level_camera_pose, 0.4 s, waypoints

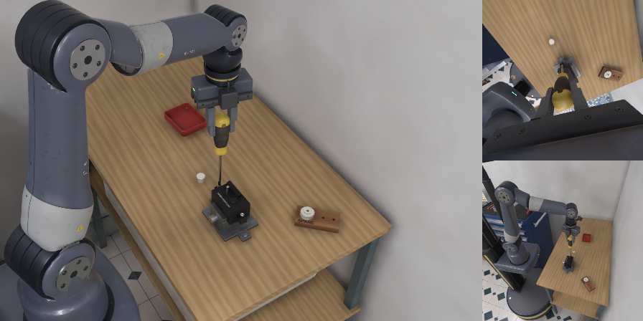R -14 755 863, 0 100 -5, 93 2 35, 31. Base. Camera 997, 2 70 71, 100 -4 0
R497689466500600495593502535031 B500500500

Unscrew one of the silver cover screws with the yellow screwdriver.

R496691466499600495596502527022
